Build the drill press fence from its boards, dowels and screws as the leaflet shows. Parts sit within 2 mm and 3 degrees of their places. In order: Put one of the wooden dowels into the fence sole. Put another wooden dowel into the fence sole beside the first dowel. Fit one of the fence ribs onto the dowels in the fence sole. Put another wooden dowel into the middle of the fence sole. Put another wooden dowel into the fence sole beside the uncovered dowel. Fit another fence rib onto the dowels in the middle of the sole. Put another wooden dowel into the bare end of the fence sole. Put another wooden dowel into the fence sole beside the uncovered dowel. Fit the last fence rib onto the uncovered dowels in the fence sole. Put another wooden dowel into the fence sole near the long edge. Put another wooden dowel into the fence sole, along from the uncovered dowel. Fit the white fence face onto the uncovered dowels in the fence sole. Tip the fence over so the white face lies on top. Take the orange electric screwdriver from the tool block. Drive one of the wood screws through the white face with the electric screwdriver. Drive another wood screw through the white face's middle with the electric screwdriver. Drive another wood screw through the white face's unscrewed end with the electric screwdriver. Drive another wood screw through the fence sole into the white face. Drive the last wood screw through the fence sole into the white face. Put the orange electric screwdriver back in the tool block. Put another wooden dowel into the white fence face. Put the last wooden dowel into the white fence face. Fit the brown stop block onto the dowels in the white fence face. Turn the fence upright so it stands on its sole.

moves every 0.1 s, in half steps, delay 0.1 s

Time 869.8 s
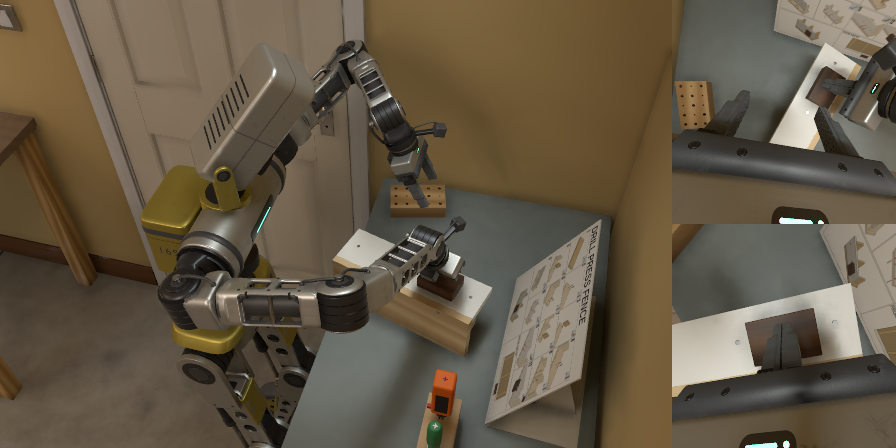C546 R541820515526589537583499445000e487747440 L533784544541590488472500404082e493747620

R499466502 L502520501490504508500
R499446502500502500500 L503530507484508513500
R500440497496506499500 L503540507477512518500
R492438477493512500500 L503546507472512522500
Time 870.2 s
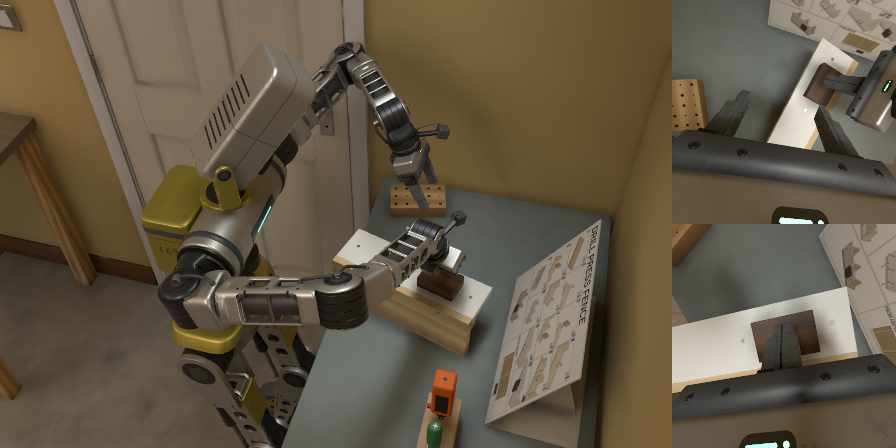C546 R541812515526589537583499444000e486741439 L534789545534592478468489406082e489752624

R478436451492516501500 L503548507470512523500
R465444424492518501500 L503546507471512521500
R456458409492518501508e450440436 L503544507471514521493
R452470401494518501500e444450429 L504544508471514521500
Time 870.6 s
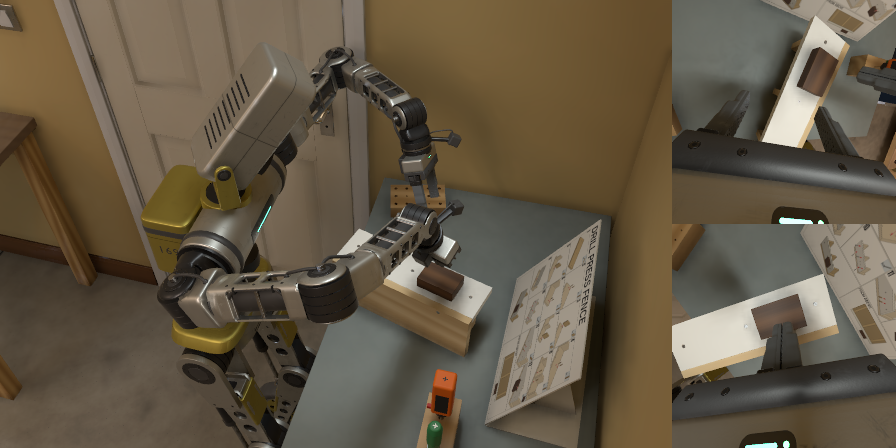C546 R537801506529591529577496436000e480732433 L534798546518589459464467413082e483756627

R452476398494518501509e438462425 L504544508471512521491
R450480397496516502500e435476425 L503544509473512521500
R449482398498516503510e428482425 L501544508473514521490
R449484398499516502500e422490426 L503542507471514521500
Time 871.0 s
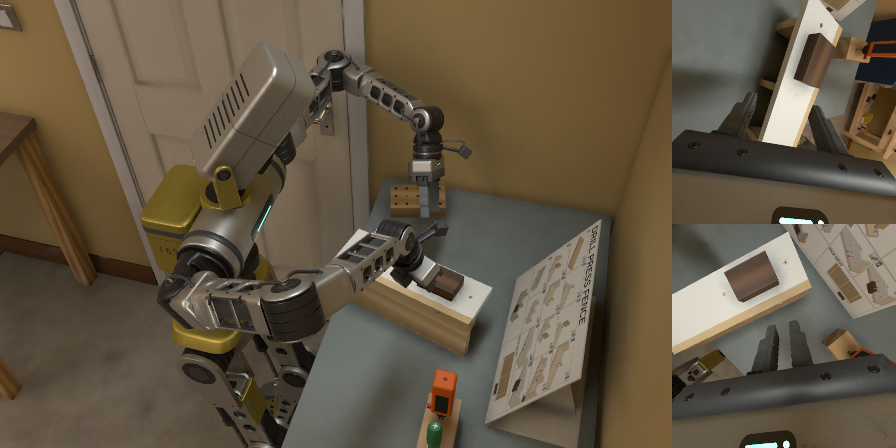C546 R527795484532592522568494427015e467723417 L535807548499580440463444426066e482759629

R449484398499514502506e418500426 L504542508471512521490
R449484398500514503500e412510427 L503542509472512522500
R450486397503514502500e407520430 L501542508472514522494
R449486398504512501500 L501540506471514521500
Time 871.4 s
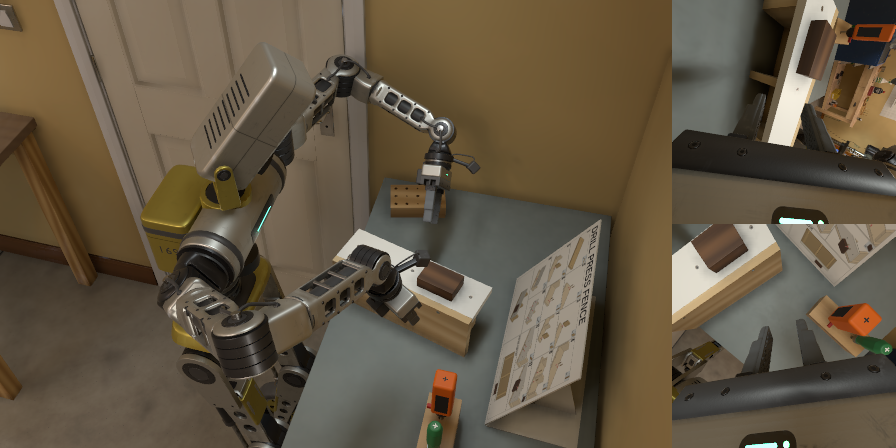C546 R516791463534592518559494420031e449722402 L536816550481564425468424443046e486762626

R449484398504512501500 L501540506472514519500
R451486400504510501500 L498542506473512521500
R451486402506510499500e401576453 L498542503472512522500
R457488414506508499500e415570468 L493540495471514521500
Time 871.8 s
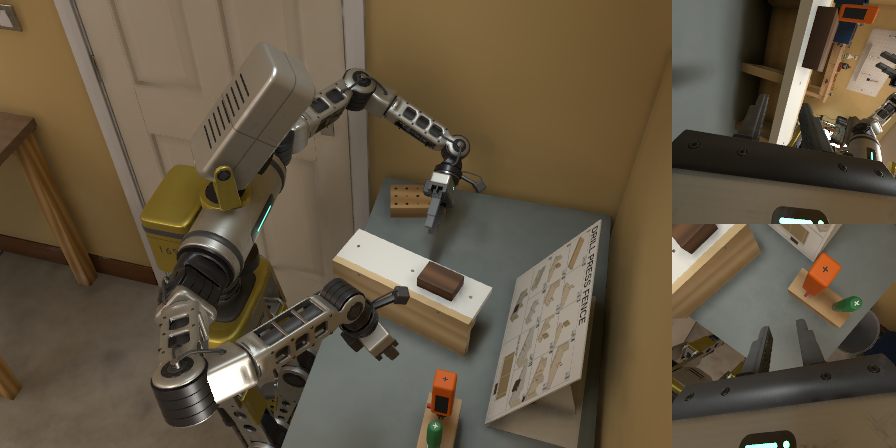C546 R505787441536591519552497415031e428732388 L536825551465543417477410464040e495769619

R467492433504506501500 L487534484471514521500
R480494462 L479520473472512522500
R493498485 L472502466473512521500
L474494467477510518500
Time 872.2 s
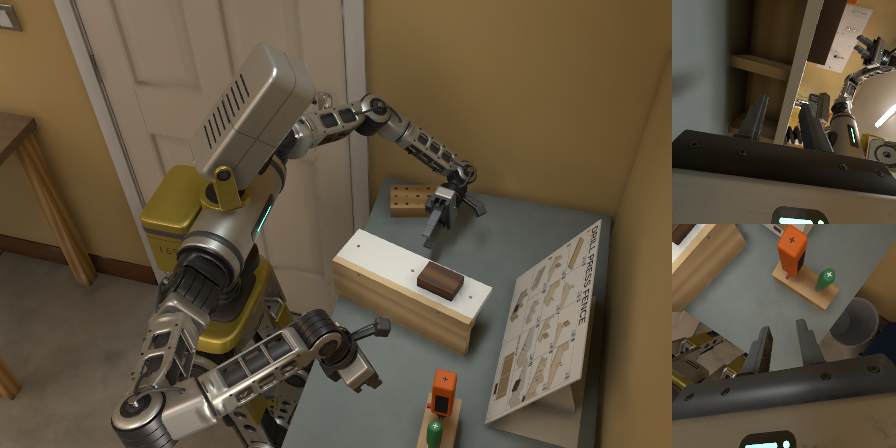C546 R498785427537591520548500412031e413743383 L533832548450514414491401489040e503782606

R501502498500500500500 L479494473482508515500
L490496483489506509500
hold
L498500499
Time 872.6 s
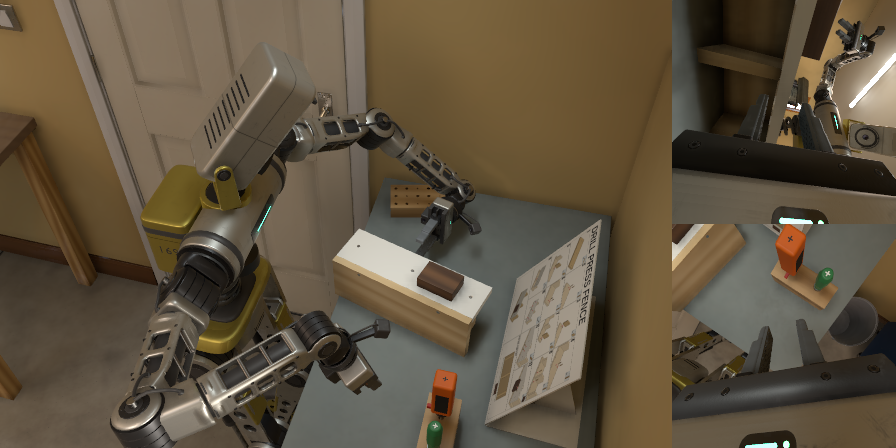C546 R498785427537591520548500412031e413743383 L529831543445500416500400500040e504786603

hold
hold
L490502486
L475502466e500490507
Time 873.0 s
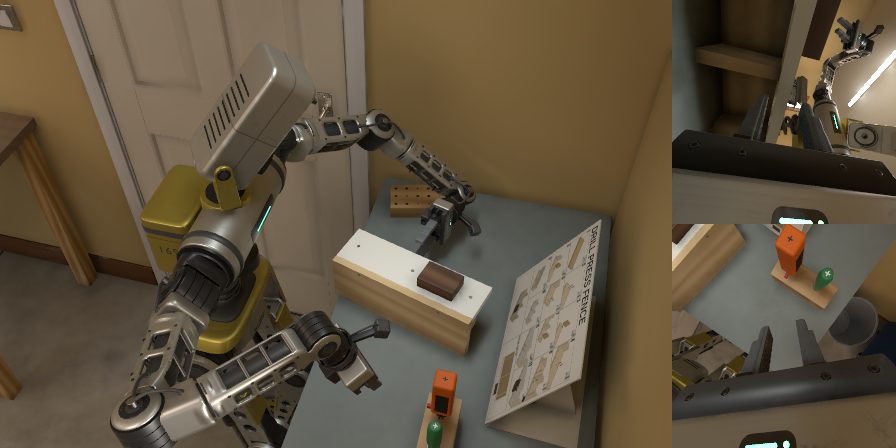C546 R498785427537591520548500412031e413743383 L529831542445500416500400500040e504786603

L468502455
L469502457
L471502458
L472500456
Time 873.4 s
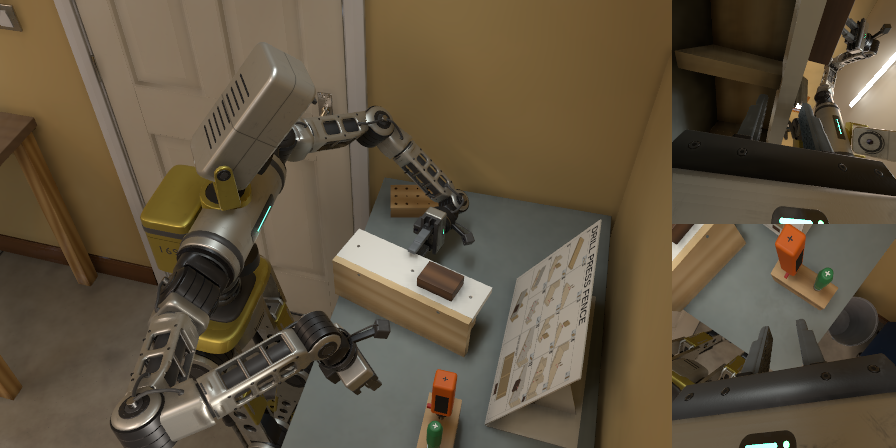C546 R498785427537591520548500412031e413743383 L523831534445500416500400500040e504785604

L472500456
L471500458
L477500467
L486500478
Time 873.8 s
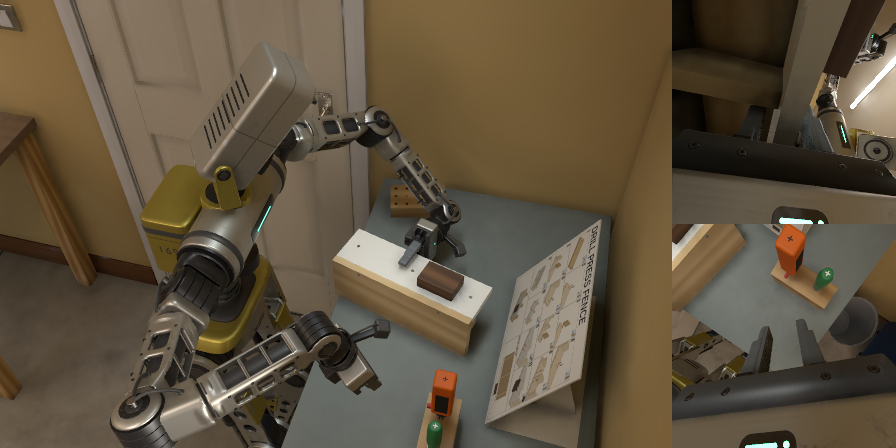C546 R498785427537591520548500412031e413743383 L517831525445500417500400500040e503785605

L494500488
L498500496
hold
L502500501500500500460
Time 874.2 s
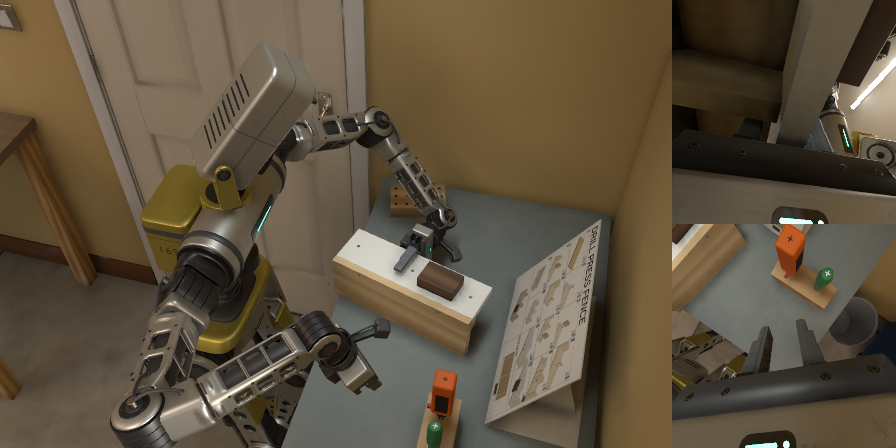C546 R498785427537591520548500412031e413743383 L515831522445500416500400500040e503785605

L500500500
hold
hold
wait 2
L500488500
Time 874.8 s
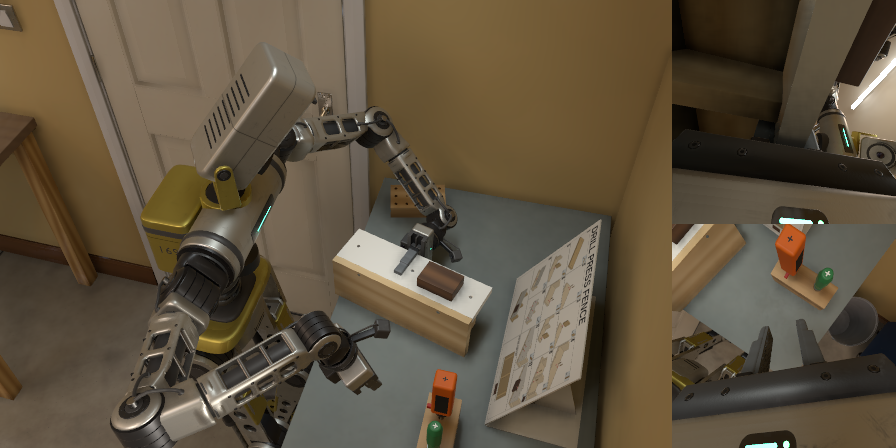C546 R498785427537591520548500412031e413743383 L515831522445500416500400500018e503785605

L500474500
L500450500
R497498500 L500434500497500498500
L500442497499500492500e496464519
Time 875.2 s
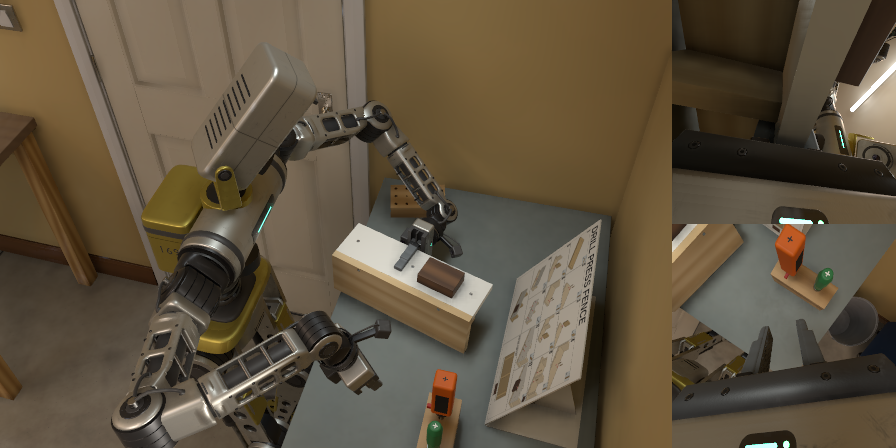C546 R498785427537591520548500412031e413743383 L515824522445502416500400497018e502781608

L500466500507500490500
L502480501518500485500
L504484505524500480500
L508484510526502477500
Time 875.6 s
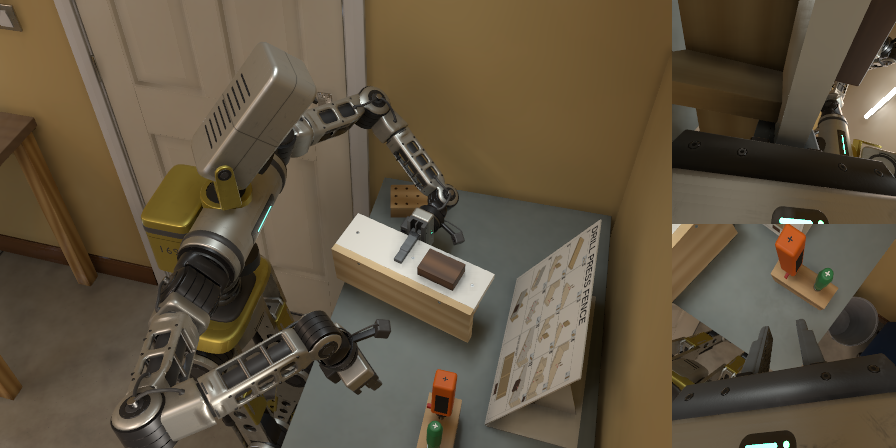C546 R498785427537591520548500412031e413743383 L515820522446516417493401485018e502775611

L512490518526500477500
L516496523523500477500
L516504523526500477500
L515510520528500478500
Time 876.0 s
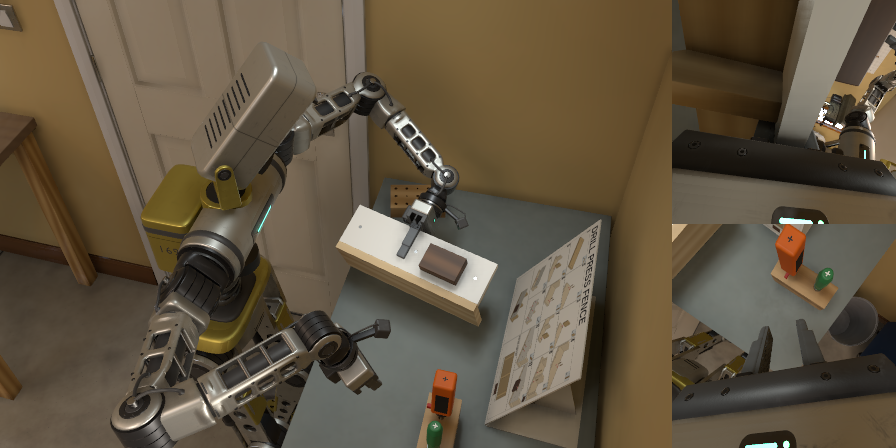C546 R498785427537591520548500412031e413743383 L518820527451546426475411462018e499766615

L515514518526500477500
L511518515526500477500
Re502500501 L511520512529500476500e506474495
L508522510529500476500
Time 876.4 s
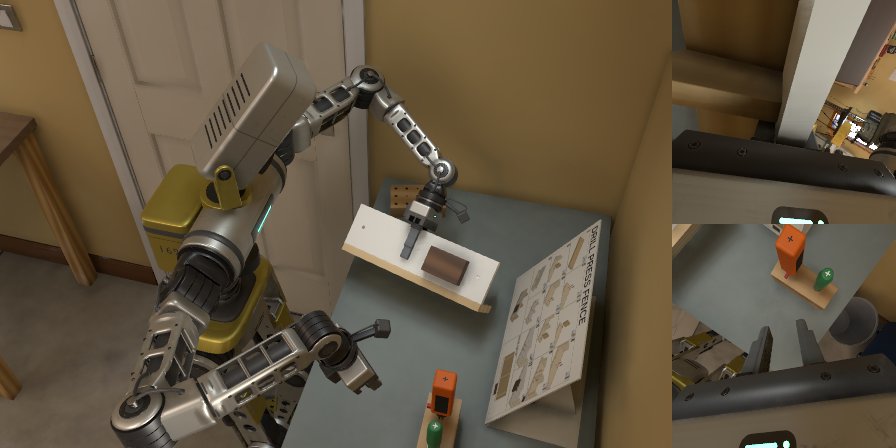C546 R498785427537591520548500412031e413743383 L521825530460568439463427443018e500761615

L506522509529500476500
L504522508529500476500
L505522506529500476500
L505520506529502476500
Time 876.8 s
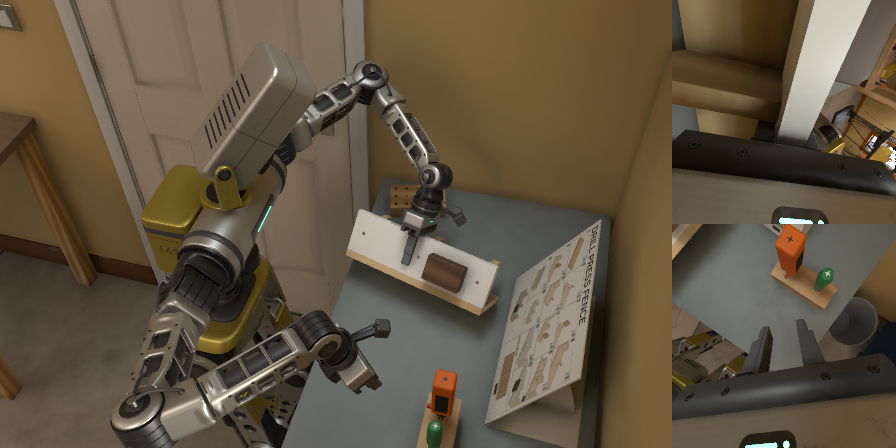C546 R498785427537591520548500412031e413743383 L521831532470584454454446429018e501758613

L506518509530502477500
L506518509532500476500
L507518507532500476500e523488467
L505518506530502477500e526494460
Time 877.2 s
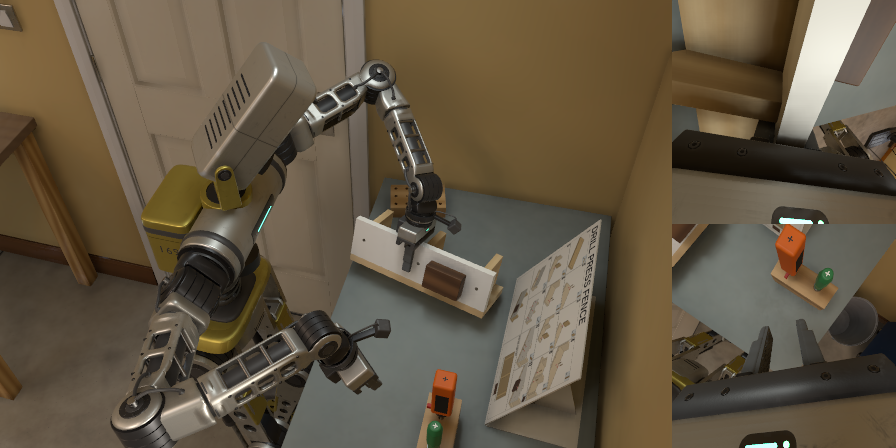C546 R498785427537591520548500412031e413743383 L522837533485596476448471419018e506754608

L504516508530502477500e526492455
Re500502500 L504510508524500480500e524494458
L504504505516500484500e514498473
L502498504510502490500
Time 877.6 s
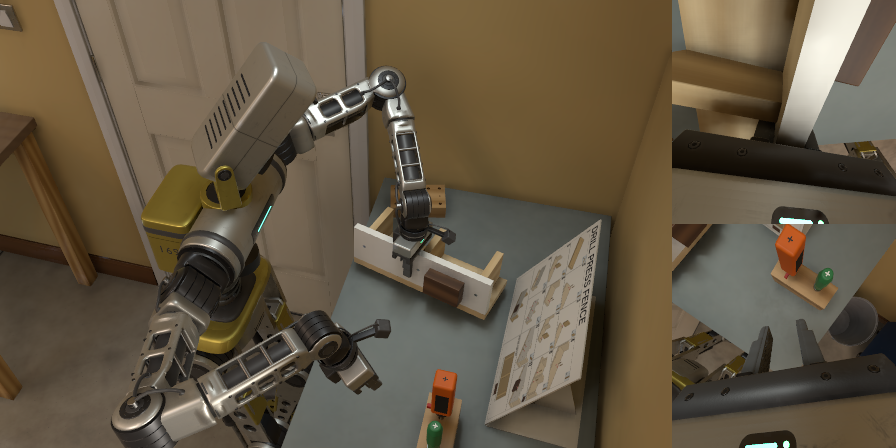C546 R498785427537591520548500412031e413743383 L523842534497600495446494416018e511753600

hold
hold
L500490500503498495500
hold
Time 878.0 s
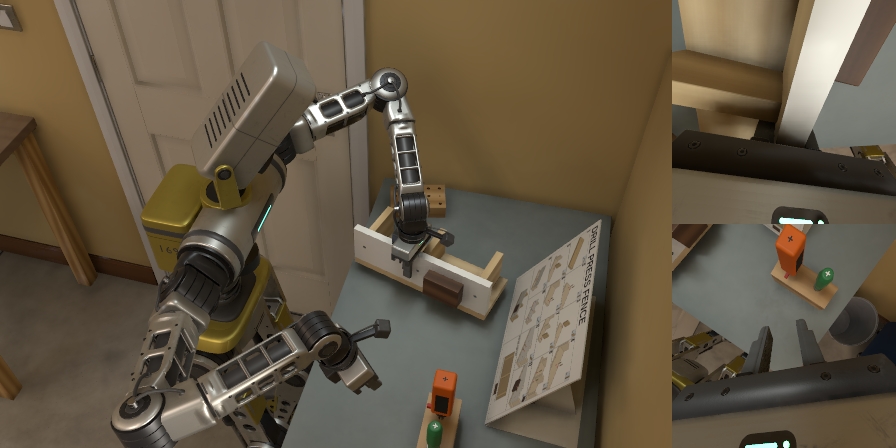C546 R498785427537591520548500412031e413743383 L523842535499600498445498416018e512753598

L500490500503500495500
hold
L502492501502500494500
L503496500
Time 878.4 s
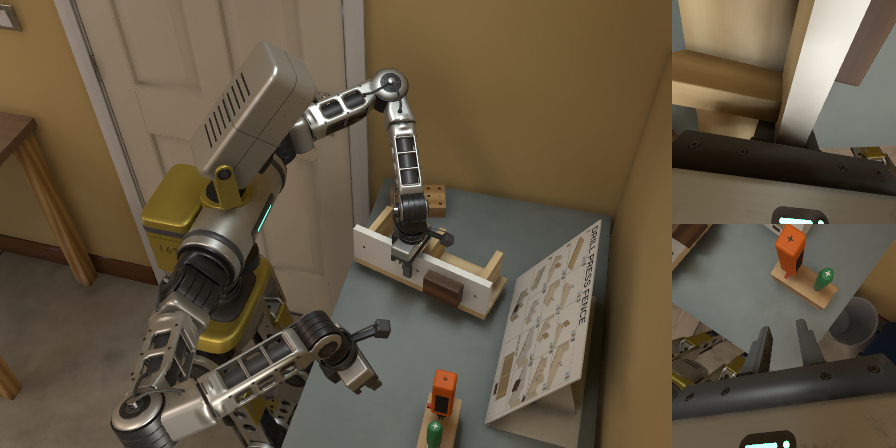C546 R498785427537591520548500412031e413743383 L523842535499600499445499416018e512753598

L500512500503502495500
L500528500
L500526500
L502514501
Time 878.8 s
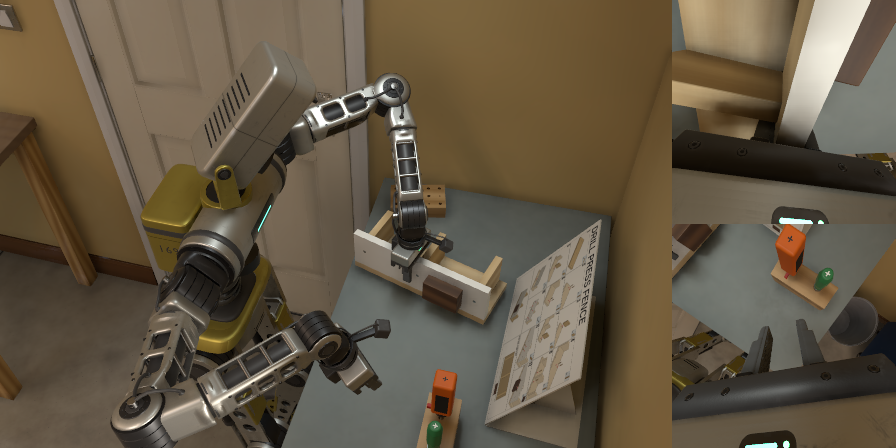C546 R498785427537591520548500412031e413743383 L523849535500600500445500417018e514756595

L500504500
L500500500
hold
hold
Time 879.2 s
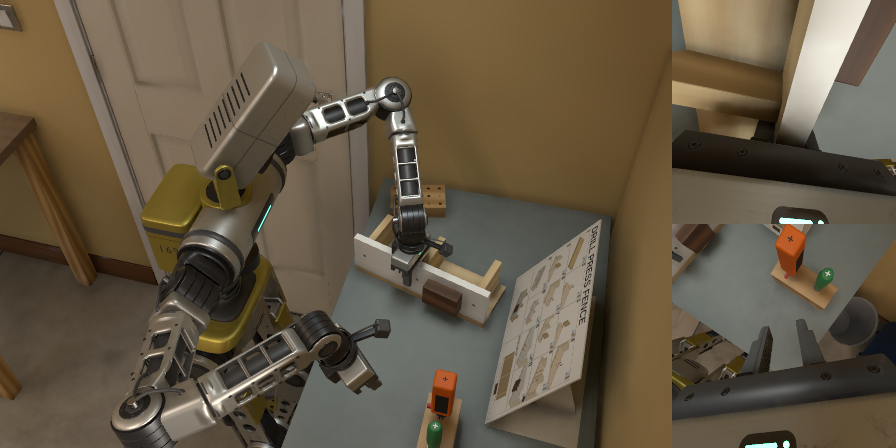C546 R498785427537591520548500412031e413743383 L524851535500600500445500417018e514757595

hold
L500498500501500498518
hold
hold
L499502502
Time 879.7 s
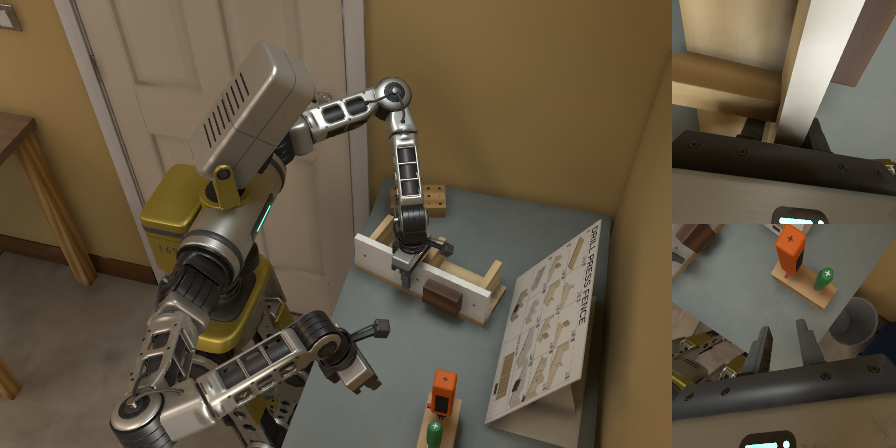C546 R498785427537591520548500412031e413743383 L524850535500600500445500417036e514757595

L499490502
L499472502
L499446502
L500420500
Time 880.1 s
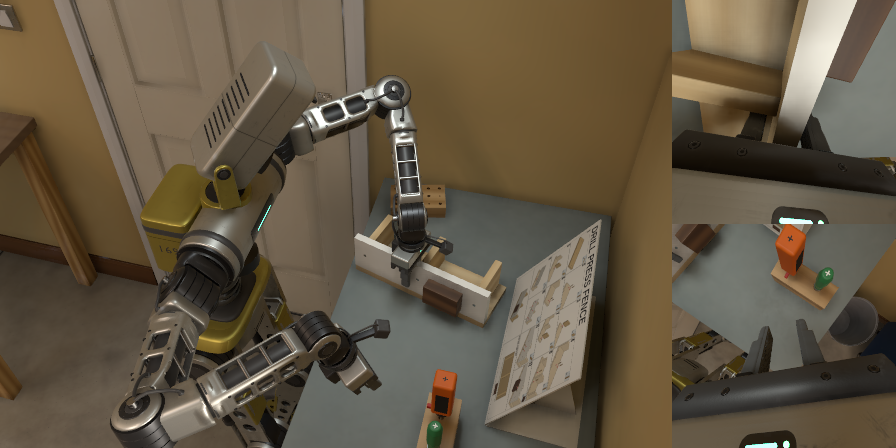C546 R498785427537591520548500412031e413743383 L524848535501600501445501417036e514756596

L500402500
L498398499
L497410500500498500500
L500432500500494500500
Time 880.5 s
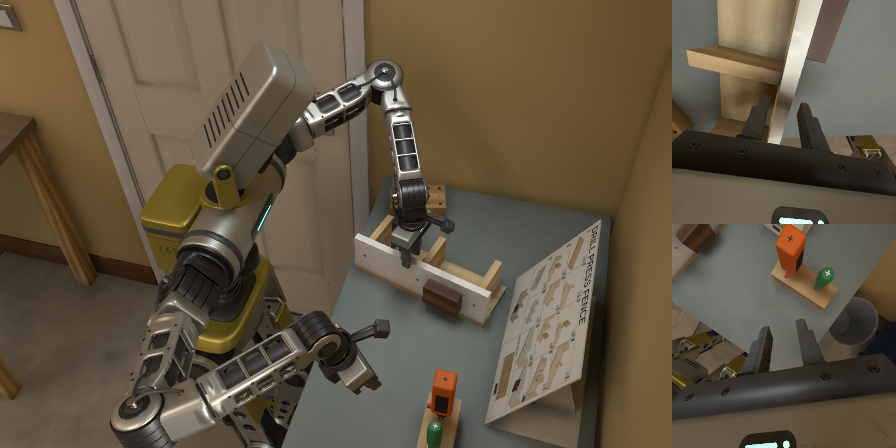C546 R498785427537591520548500412031e413743383 L524826535501600500445501417036e509746602

L502438504500488503500
L506424509500482503500e482468512
L511412515500480500500e476464517
L516410523500480500500e473470521
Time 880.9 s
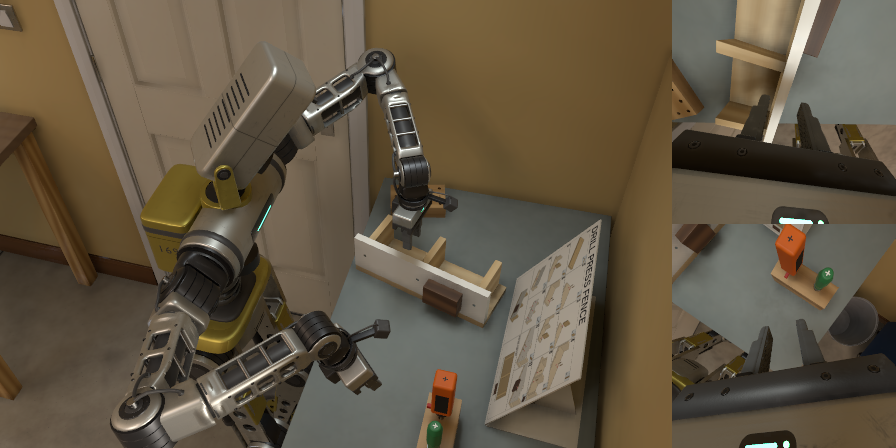C546 R498785427537591520548500412031e413744383 L524813536500600500452500412036e506742604

L521412529500480500500
L523414533500482500500
L520424531500484500500
L516442523502486501500
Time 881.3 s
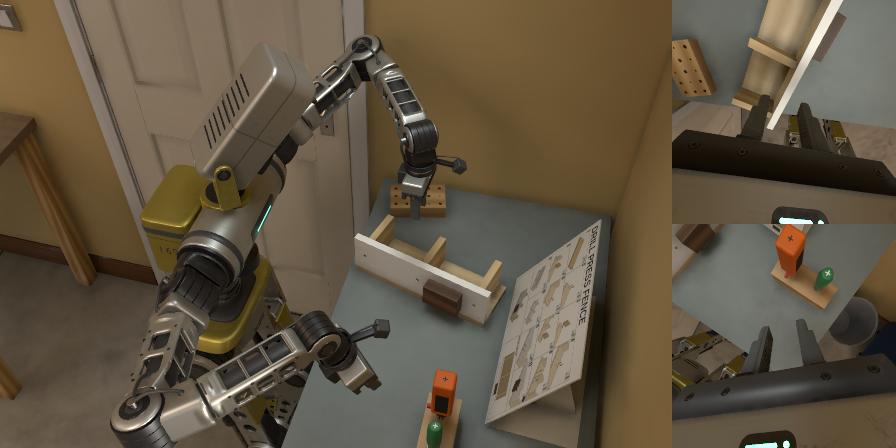C546 R498785427537591520548500412031e413744383 L528793542501600500465500406036e501737608

L510464514502490501500
L505484506
L502496501
hold
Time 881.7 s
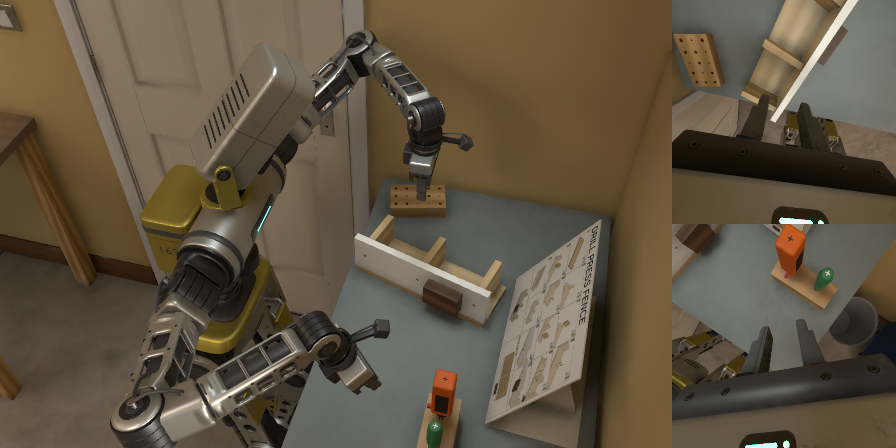C546 R498785427537591520548500412031e413744383 L531785545500600500472500404036e499735609

hold
hold
hold
hold
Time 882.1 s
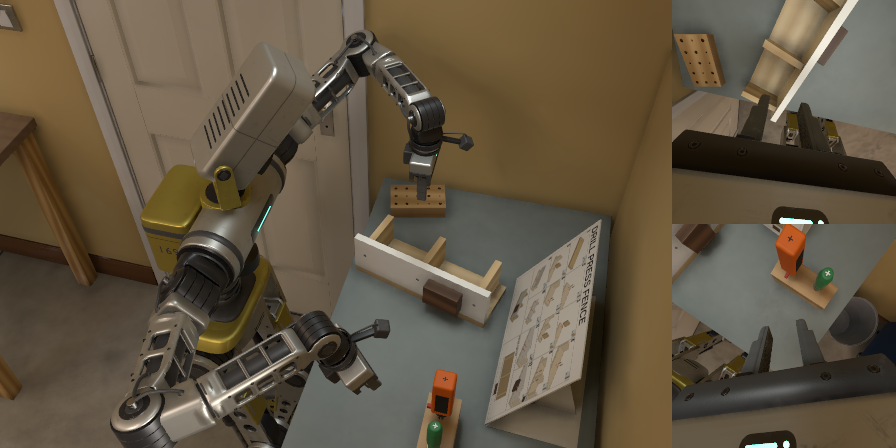C546 R498785427537591520548500412031e413744383 L531785545500600500472500404036e499735609

hold
hold
hold
hold
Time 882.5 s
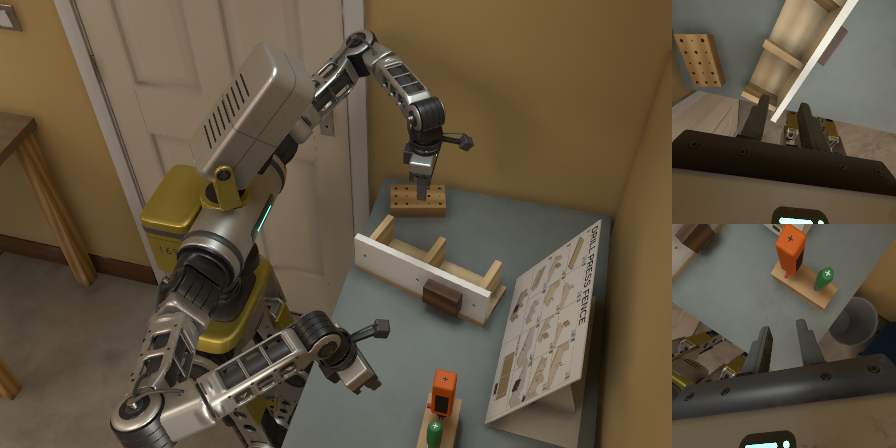C546 R498785427537591520548500412031e413744383 L531785545500600501472501404036e499735609

done
